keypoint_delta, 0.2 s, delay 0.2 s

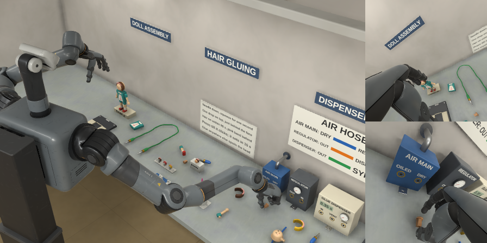R 341 1309 1264, -1 100 -1, 95 1 31, 18, tips 17 23 124, 26 70 125, 6 44 75, -13 40 66. L -386 929 1691, 0 100 0, -50 0 -87, 96, tips 17 13 122, 29 -106 123, 6 -107 125, -18 -107 121. Camera 1334, 0 58 82, 100 1 0

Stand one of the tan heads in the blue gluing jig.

R500518501497500499505500501t500500500i500500500m500500500r500500500 L500500501
